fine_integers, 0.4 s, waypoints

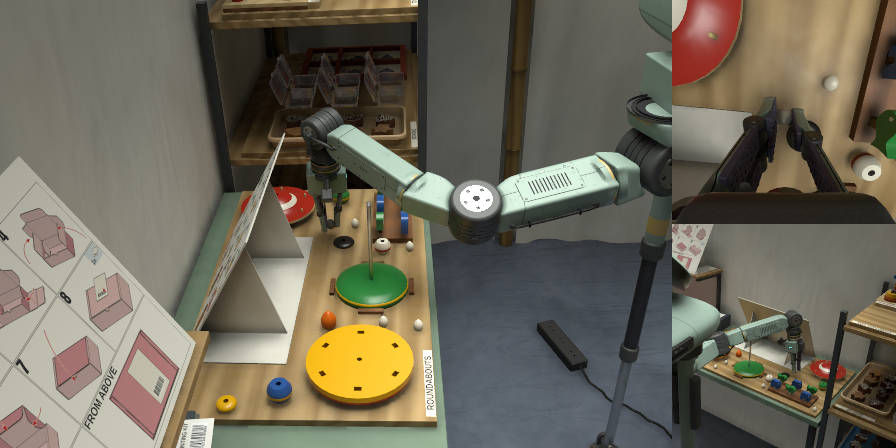R 827 -250 62, -2 -16 -99, -99 11 1, 16. Base. Camera 935 1151 916, -7 -85 -53, -99 12 -6
82733,-25038,6198,20056,-22461,1596,1577,0,0,0

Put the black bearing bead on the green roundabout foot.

82121,-27063,5418,19150,-23146,1673,867,-4,13,1
